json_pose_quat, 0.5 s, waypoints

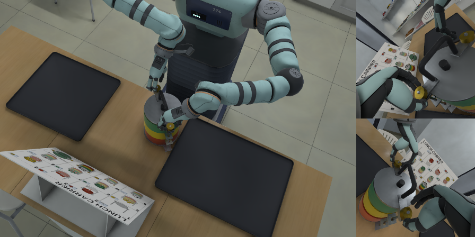R 512 -43 199, 0 0 -100, 99 -12 0, 32, tips 13 17 104, 20 61 106, 6 62 105. L 634 66 185, 0 0 -100, -58 81 0, 28, tips 13 -19 104, 20 -59 105, 6 -60 105. Base. Camera 1118 222 1125, -48 -13 -87, -40 91 8
{"right": {"position": [0.512, -0.043, 0.199], "rotation": [0.002, 0.749, 0.663, -0.001], "gripper": 0.032, "thumb": [0.013, 0.017, 0.104], "index": [0.020, 0.061, 0.106], "middle": [0.006, 0.062, 0.105]}, "left": {"position": [0.634, 0.066, 0.185], "rotation": [0.000, 0.307, -0.952, 0.002], "gripper": 0.028, "thumb": [0.013, -0.019, 0.104], "index": [0.020, -0.059, 0.105], "middle": [0.006, -0.060, 0.105]}, "base": [0.000, 0.000, 0.000]}

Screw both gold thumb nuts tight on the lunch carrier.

{"right": {"position": [0.512, -0.044, 0.182], "rotation": [0.002, 0.748, 0.663, 0.000], "gripper": 0.025, "thumb": [0.013, 0.019, 0.104], "index": [0.020, 0.060, 0.105], "middle": [0.006, 0.060, 0.106]}, "left": {"thumb": [0.012, -0.019, 0.104], "middle": [0.006, -0.059, 0.105]}}
